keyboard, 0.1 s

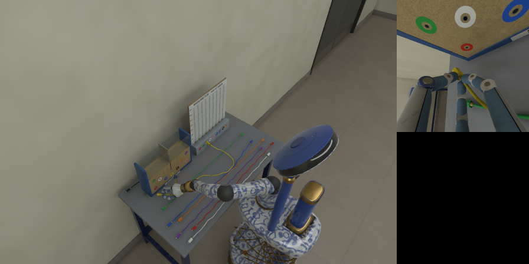R -283 1695 1031, -88 47 4, 47 88 -2, 7, tips 0 -19 146, 6 2 146, -9 3 146. Base. Camera 1768, -2 72 69, 100 3 0

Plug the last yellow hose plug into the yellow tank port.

> a4 f11 s6 q2 z8
